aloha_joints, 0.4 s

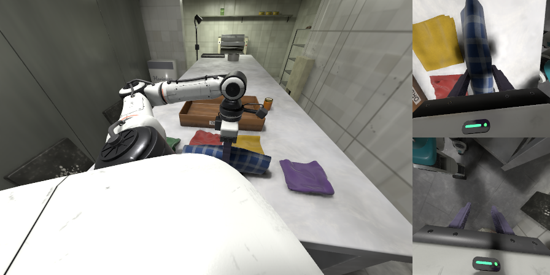R joints 113 70 -91 130 109 -100 -28, 320 -275 129, 0 0 -100, 100 0 0, 61. L joints 110 100 -98 132 95 -101 5, 279 405 67, 0 0 -100, -47 -88 0, 62. Torso joints 396. Base. Head 72 38. Camera 97 82 438, 24 75 -62, 95 -31 0
[1.927, 1.738, -1.718, 2.307, 1.665, -1.757, 0.092, 0.48, 1.967, 1.223, -1.592, 2.275, 1.905, -1.749, -0.494, 0.48, 0.396, 0.000, 0.000, 0.000, 1.257, 0.663]

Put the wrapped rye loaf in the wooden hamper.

[1.965, 1.722, -1.624, 2.221, 1.732, -1.871, 0.036, 0.42, 1.967, 1.223, -1.592, 2.275, 1.904, -1.749, -0.495, 0.48, 0.397, 0.000, 0.000, 0.000, 1.257, 0.663]
